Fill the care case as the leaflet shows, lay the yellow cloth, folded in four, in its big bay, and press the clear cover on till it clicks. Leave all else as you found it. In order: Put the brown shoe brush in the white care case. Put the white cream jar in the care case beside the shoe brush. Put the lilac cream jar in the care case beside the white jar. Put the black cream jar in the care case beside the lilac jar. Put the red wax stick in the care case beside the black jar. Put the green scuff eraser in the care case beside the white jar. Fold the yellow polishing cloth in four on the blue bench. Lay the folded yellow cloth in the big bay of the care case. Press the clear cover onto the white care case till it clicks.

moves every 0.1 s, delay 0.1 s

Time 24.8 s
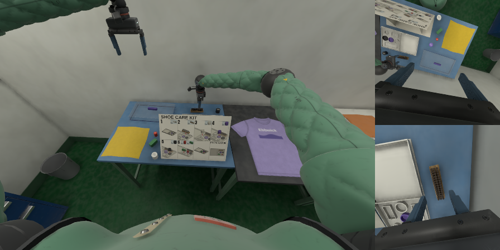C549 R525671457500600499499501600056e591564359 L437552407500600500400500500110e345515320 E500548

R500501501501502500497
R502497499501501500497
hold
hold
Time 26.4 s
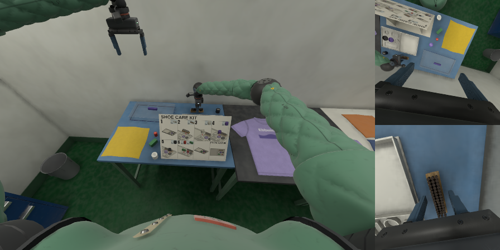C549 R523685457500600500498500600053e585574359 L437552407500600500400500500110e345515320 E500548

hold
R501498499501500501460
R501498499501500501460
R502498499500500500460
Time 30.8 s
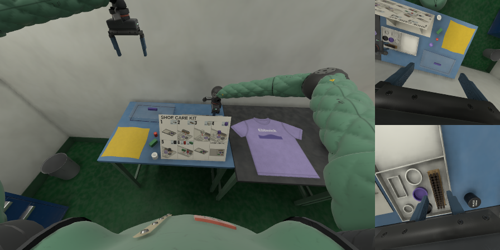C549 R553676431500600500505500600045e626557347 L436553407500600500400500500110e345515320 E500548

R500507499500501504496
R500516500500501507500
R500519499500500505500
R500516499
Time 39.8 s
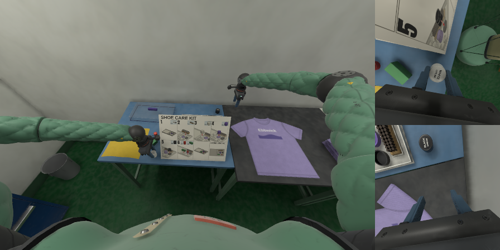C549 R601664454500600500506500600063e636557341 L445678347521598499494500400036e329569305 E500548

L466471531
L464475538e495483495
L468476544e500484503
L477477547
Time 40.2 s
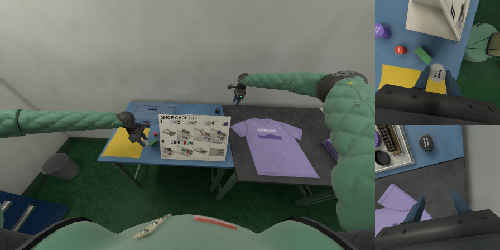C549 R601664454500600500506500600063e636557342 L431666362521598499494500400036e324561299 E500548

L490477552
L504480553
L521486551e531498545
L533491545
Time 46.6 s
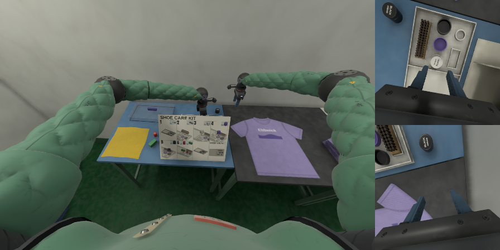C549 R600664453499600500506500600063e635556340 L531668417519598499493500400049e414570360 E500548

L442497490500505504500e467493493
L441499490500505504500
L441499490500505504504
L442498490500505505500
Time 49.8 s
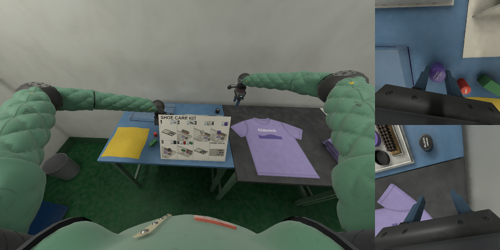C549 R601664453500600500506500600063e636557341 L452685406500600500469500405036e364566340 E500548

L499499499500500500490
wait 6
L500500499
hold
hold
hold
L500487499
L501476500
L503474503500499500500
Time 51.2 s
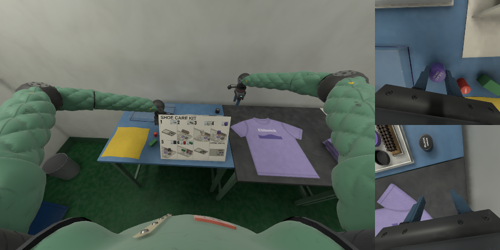C549 R601665453500600500506500600063e636557341 L452684406500600500469500405036e363565340 E500548

L508481505500498500500e511495508
L519486507500496500500e521498514
L531490506500495500500
L544490506500496500500
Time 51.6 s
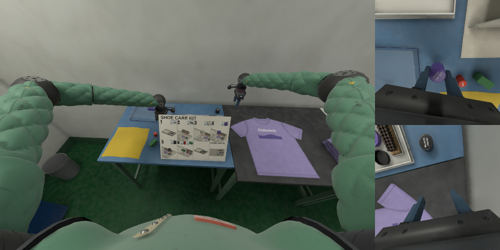C549 R601664453500600500506500600063e636557341 L457676409500600500473500404036e366561342 E500548

L553488505
L557486504
L558485504e551502524
L559484504
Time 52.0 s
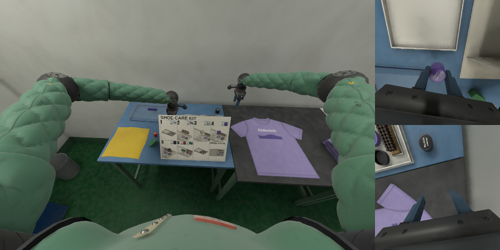C549 R601665453499600500506500600063e636557340 L478671411500600499476499403036e380562350 E500548

L559484503501500500500
L557486504
L557489504
L558494504500498500500
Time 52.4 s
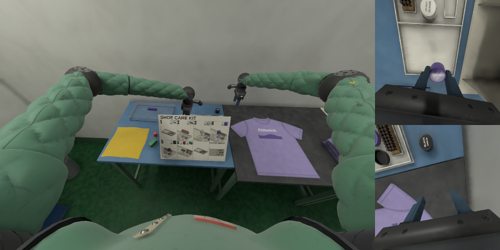C549 R601664453499600500506500600063e635556340 L504665413500600500476500403036e400560358 E500548

L558501503500497500500
L558510503501494499500e563520507
L555517504501492499500e566523504
L550520504501491500500
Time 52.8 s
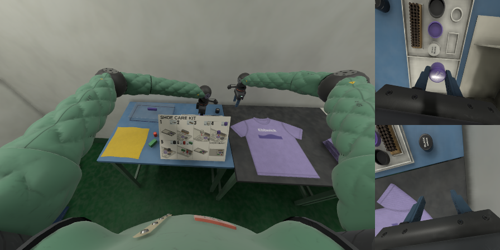C549 R600664453499600500506500600063e635556340 L530667415500600499481499402036e424564362 E500548

L545521502501492500500
L531519501501494499500
L517515500
L505508500
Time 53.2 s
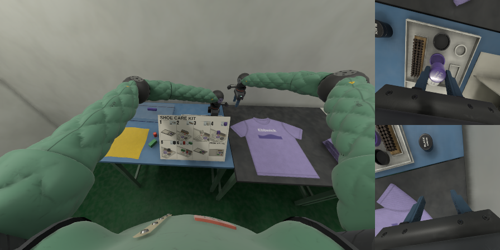C549 R600665453499600500506500600063e634556340 L549676417500600499493499400036e444573362 E500548

L500501500501499500500
hold
L500499498500500500500
hold
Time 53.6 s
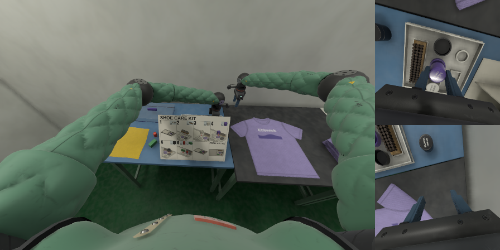C549 R600665453500600500506500600063e635556340 L551679417500600500494500400036e447574361 E500548

L499504499
L498509499
L499512498
L499510499
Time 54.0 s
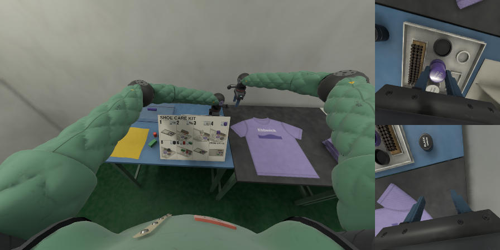C549 R600665453499600500506500600063e635556340 L551681417500600500494500400036e447576361 E500548

L499506499
hold
hold
hold
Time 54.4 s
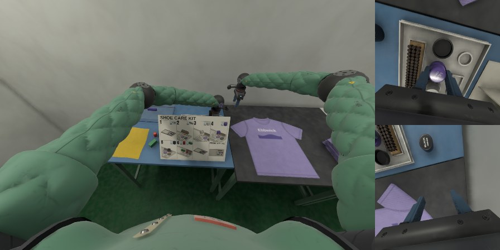C549 R600665453500600500506500600063e635556341 L551684417500600500494500400036e448578361 E500548

L498501499500500500510
hold
hold
hold
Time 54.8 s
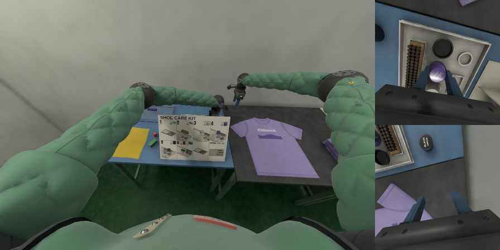C549 R600665453499600500506500600063e634556341 L551685417500600500494500400046e448578361 E500548

L499498499
hold
hold
hold
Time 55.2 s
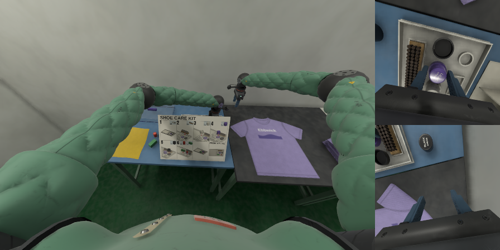C549 R600665453499600500506500600063e635556340 L551685417500600500494500400046e448578360 E500548

hold
L499498499
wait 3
L499497499
hold
hold
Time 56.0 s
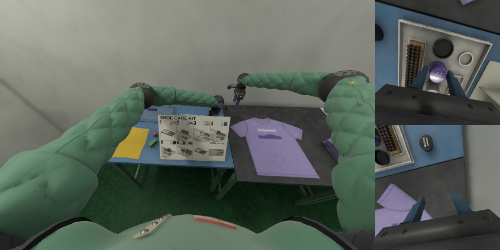C549 R600665453499600500506500600063e635556340 L551685417500600500494500400046e448578360 E500548

hold
R487501499 L498486499
R473504500 L495474499
R460508501500500499500 L483472499
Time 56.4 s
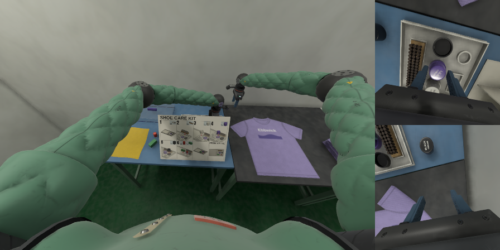C549 R596666453499600500506500600063e633557341 L550681417500600500494500400046e447577361 E500548

R451511501 L470478497500499500500
R448513500 L455486497500498500500
R453512500 L447495496499498500500
R461511500 L442499496499498500500
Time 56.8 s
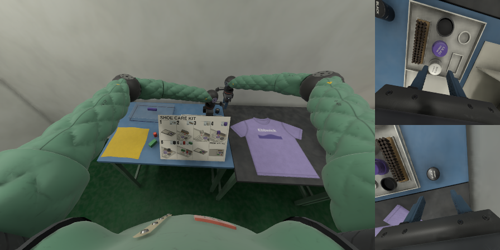C549 R576671454500600500506500600063e624560347 L536674416500600500496500400046e434570362 E500548

R474507500 L443499496500498500497
R487503499 L443498496500498500500e459497494
L442498496500498500500
L443498496499497500500
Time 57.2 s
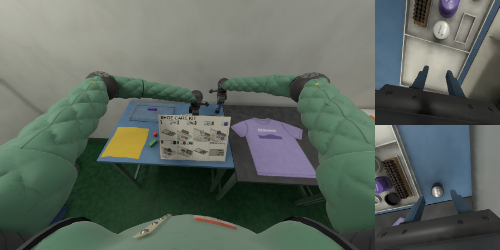C549 R568674454500600500506500600063e618563350 L512673415500600500499500400043e412566360 E500548

L442498496
L441499496500498501500
L441499496500498501500
L442499496500498500500
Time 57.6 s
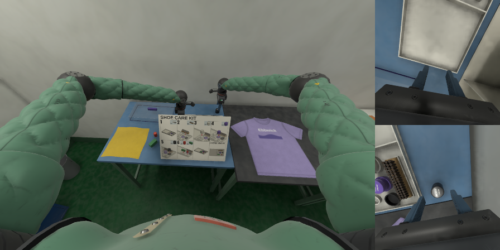C549 R568674455500600500506500600063e618563350 L487673414500600500502500400043e391563354 E500548

L442499495500497500497e466499484
L442499493499497500497
L445498489
L447499481500499500500
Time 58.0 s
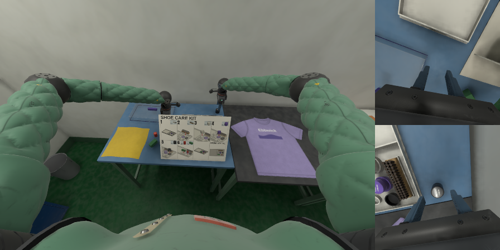C549 R568674455500600500506500600063e618563350 L462673412500600500506500400040e372561346 E500548

L450498472500498500500
L462499464500495500500e471499478
L474499459500492501500e475498480
Re485508506 L488499464500492501500e486501488
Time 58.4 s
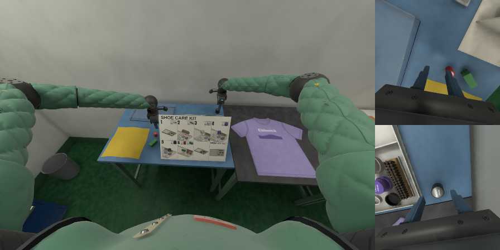C549 R568675455500600500506500600063e618563350 L443674399500600500511500401040e354559333 E500548

L496500472499492500500
L500498485499495500500
hold
hold
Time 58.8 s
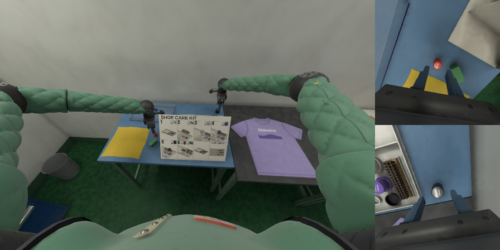C549 R568674455500600500506500600063e618562351 L440673390500600500520500402040e347558328 E500548

hold
hold
hold
L502499498
R501497498
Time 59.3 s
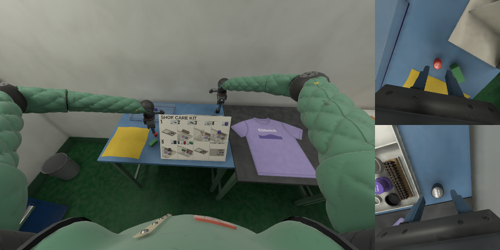C549 R568674455500600500506500600063e618562351 L440673390500600499520499402040e347558328 E500548

hold
R501498499 L501498499
hold
hold
R501510498
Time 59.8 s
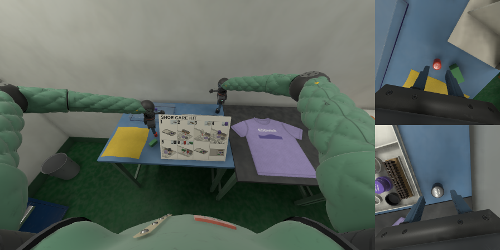C549 R568674455500600500506500600063e618562351 L441673390500600499520499402040e347558328 E500548

R501522498
R501526498
R501522499
R501513499
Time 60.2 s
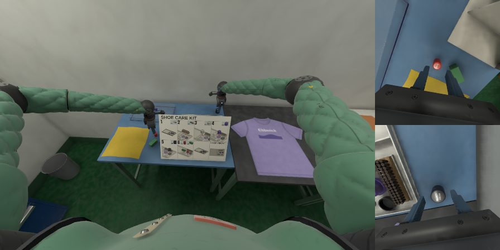C549 R568682455500600500506500600063e616567351 L441673390500600499520499402040e347558328 E500548

hold
hold
R501497498500500500460
R501498499500500500460
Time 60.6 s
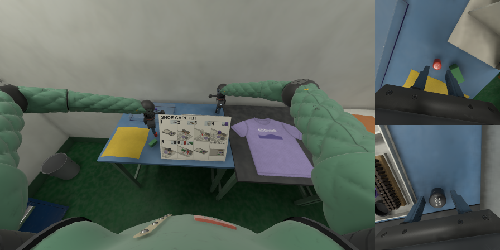C549 R568685455500600500506500600063e615569351 L441673390500600499520499402040e347558328 E500548

R501499499500500500460
R500499499500500500463
hold
hold
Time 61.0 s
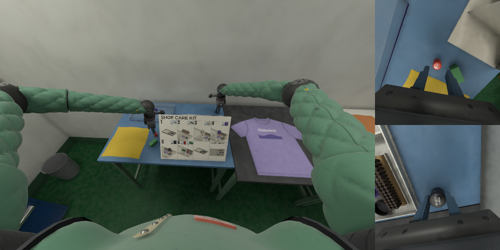C549 R568685455500600500506500600036e614570351 L441673390500600499520499402040e347558328 E500548

hold
R501488498
R501476496
R500469489
R500471478
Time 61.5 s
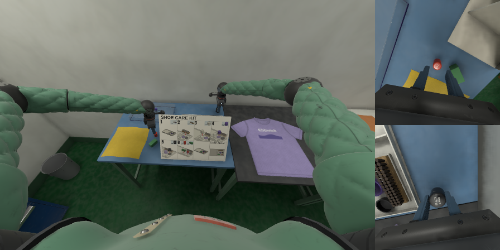C549 R568681454500600500506500600036e617566350 L441673390500600499520499402040e347558328 E500548

R499480463
R499491451e523489489
R498497446e523490487
R498499447e521493487
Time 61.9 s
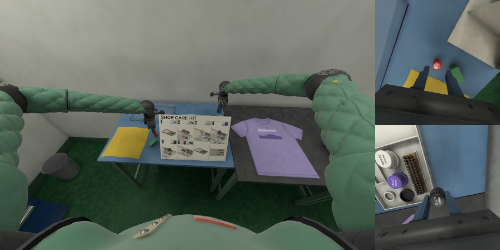C549 R567673440500600501506499600036e630557345 L441673390500600499520499402040e347558328 E500548

R498502453
R499505461
R499510476
R500515488
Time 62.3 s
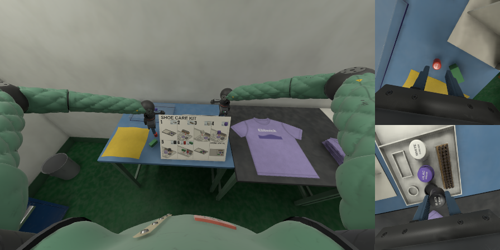C549 R566674420500600500506500600036e640553339 L441674390500600499520499402040e347558328 E500548

R499510495500499500500
hold
hold
hold
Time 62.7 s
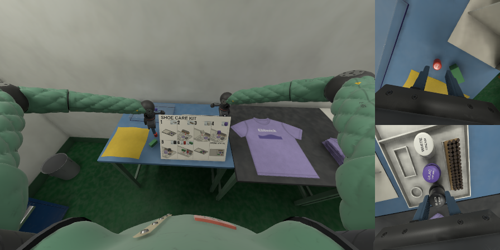C549 R566679417500600500505500600036e640555338 L441674390500600499520499402040e347558328 E500548

hold
R500499499
hold
R500499500
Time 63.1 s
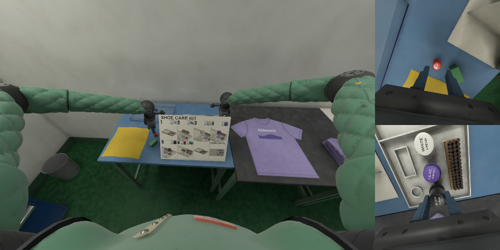C549 R566679417500600500505500600036e640555338 L441674390500600499520499402040e347558328 E500548

hold
R500499499
hold
R500499498
R501504497
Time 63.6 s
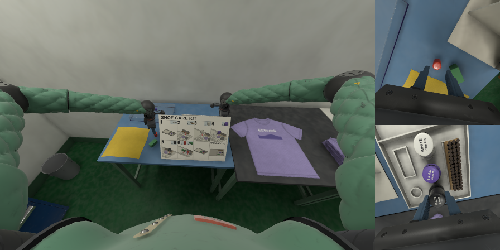C549 R566679417500600500505500600036e640555338 L441674390500600499520499402040e347558328 E500548

R502509497
R501512497
R501511498
R501506499
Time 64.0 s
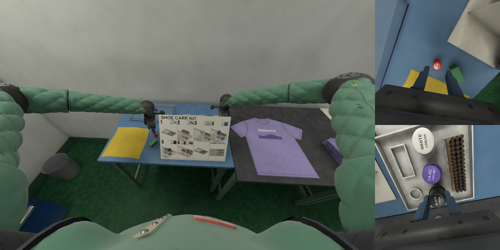C549 R566683417500600500505500600036e640558339 L441674390500600499520499402040e347558328 E500548

hold
R500500499
hold
R500500499500500500510
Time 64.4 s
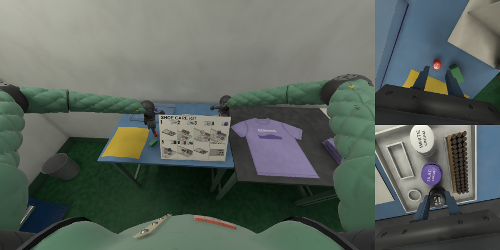C549 R567684417500600500505500600036e639559339 L441674390500600499520499402040e348558329 E500548

hold
hold
R500500499
hold
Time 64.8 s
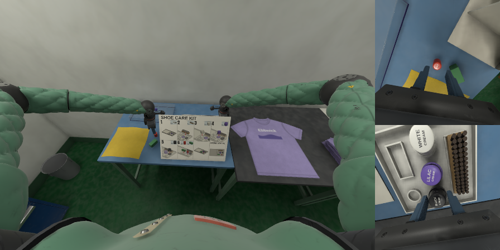C549 R567685417500600500505500600046e639559339 L441674390500600499520499402040e348558328 E500548

hold
L500506499
L500515499
L500520499501500500500
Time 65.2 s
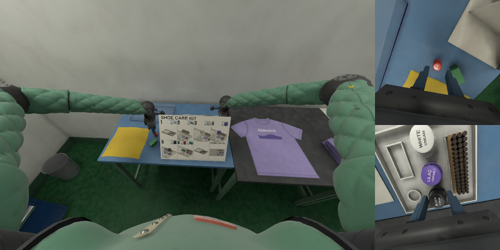C549 R566685417500600500505500600046e639559339 L441676390500600499520499402040e348559329 E500548

L500520499
L499518499
L500514499
L501507498
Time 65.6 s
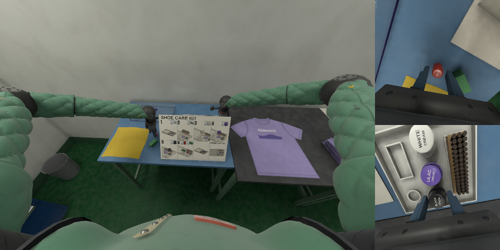C549 R566685417500600500505500600046e639559339 L440685390500600500520500402040e349564329 E500548

L500501499
hold
L500498499500500500460
hold
hold
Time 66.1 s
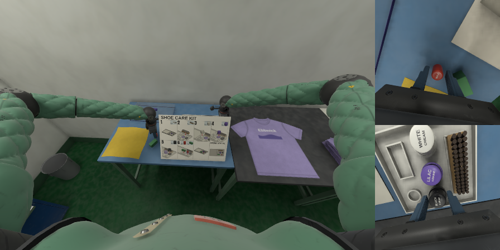C549 R566685417500600500505500600046e639559339 L440686390500600500520500402040e350565330 E500548

L500499499
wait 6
L500500499
hold
hold
R501485498 L500488500
R502471496e502488499 L501476504e503490505
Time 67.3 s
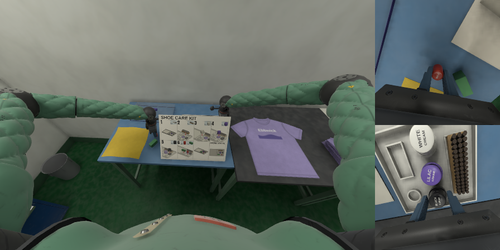C549 R566685417500600500505500600046e639559339 L440686390500600500520500402024e350565330 E500548

R508461488e511480493 L504474516500504500500e509489510
R514457477e520479485 L508480528500508500500e520495518
R521457467e529479477 L519484538500510501500e517501514
R525461460e533481471 L531485541500510501500e539503530
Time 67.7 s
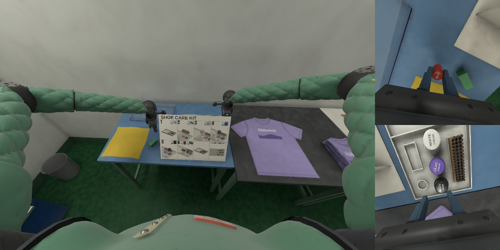C549 R570669412500600500505500600046e647549333 L442677397500600500514500401024e352560332 E500548

R527463457e533484467 L541485536500507501500e548499535
R527464457e532485466 L547481529e547500532
R525464454e531487462 L552485518501501500500e547505528
R520465452e529490462 L553490509e547506526
